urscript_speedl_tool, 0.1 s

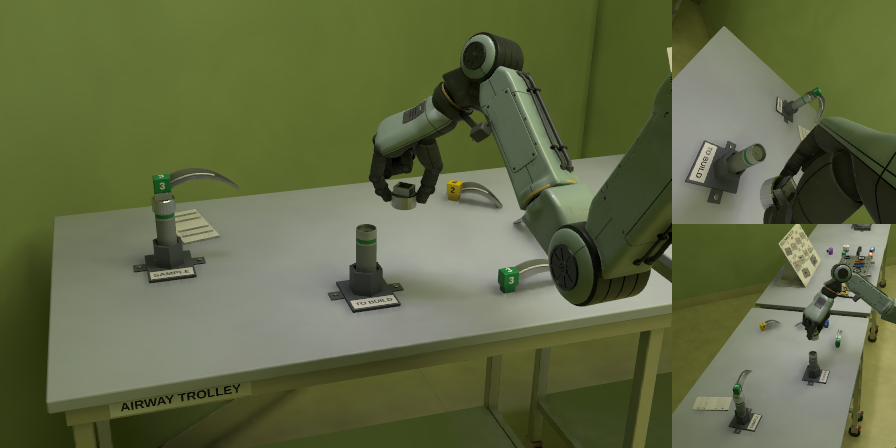R 104 532 1297, 4 96 27, -99 0 14, 19, tips 20 30 148, 20 82 149, 8 54 76, -14 52 68. Base. Camera 697, 0 41 91, 100 1 0

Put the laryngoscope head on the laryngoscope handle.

speedl(in_tool([0.051, 0.123, -0.030, -0.30, 0.00, -1.16]), a=5)
rq_move(245)
set_thumb([0.000, 0.000, 0.000])
set_index([0.000, 0.000, 0.000])
set_middle([0.000, 0.000, 0.000])
set_ring([0.000, 0.000, 0.000])
set_base([0.000, 0.000, 0.00])
